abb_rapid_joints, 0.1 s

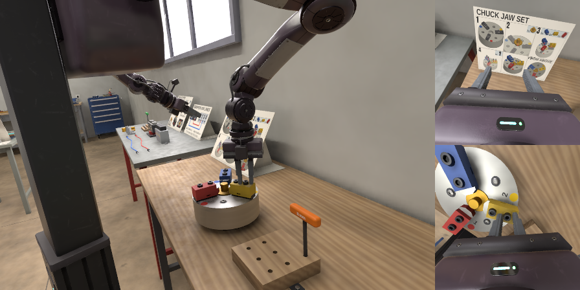R joints 71 31 -115 104 -59 -24 -55, 340 -109 921, 0 0 -100, 57 -82 0, 22. L joints 87 82 -132 106 11 -14 -95, 540 374 1060, 81 -15 -57, -18 -98 0, 70. Torso joints 935. Base. Camera -198 -628 1232, 63 73 -26, 74 -67 -10
T_ROB_R: MoveAbsJ [71.0,31.2,-114.9,104.0,-59.0,-23.9,-54.9], vmax, fine, tool0;
T_ROB_R: g_MoveTo 21.7;
T_ROB_L: MoveAbsJ [86.9,82.1,-132.1,106.3,10.9,-14.4,-94.8], vmax, fine, tool0;
T_ROB_L: g_MoveTo 69.9;
Set_torso [934.6];
Set_base [0.0,0.0,0.0];

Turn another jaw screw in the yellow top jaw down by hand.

T_ROB_R: MoveAbsJ [75.4,28.8,-120.7,104.3,-55.7,-21.3,-80.7], vmax, fine, tool0;
T_ROB_L: MoveAbsJ [86.8,82.0,-132.2,106.2,11.0,-14.4,-94.8], vmax, fine, tool0;
Set_torso [935.4];
Set_base [0.1,0.0,0.0];
